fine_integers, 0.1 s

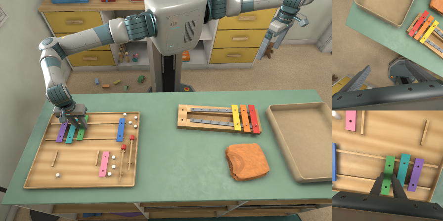R 329 -661 807, 0 0 -100, -37 -93 1, 29. L 431 332 1027, 0 0 -100, 24 -97 0, 128. Base. Camera 960 -454 1658, -53 22 -82, 40 92 -1
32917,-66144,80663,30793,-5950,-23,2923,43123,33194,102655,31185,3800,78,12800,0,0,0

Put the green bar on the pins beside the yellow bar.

32967,-66102,82238,30791,-5959,-21,2132,43114,33175,102668,31184,3800,78,12800,-2,2,-2
